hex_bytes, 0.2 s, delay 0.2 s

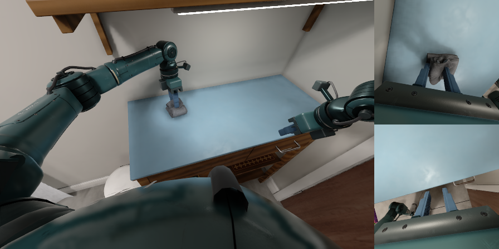R 330 369 284, -8 92 37, 98 0 22, 30. L -55 418 480, 8 99 -15, 45 -17 -88, 34. Base. Head 12 50. Camera 613, 0 76 65, 100 0 0

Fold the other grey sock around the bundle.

800800800800800800BA080A83E6D68408396B0540800800800800800
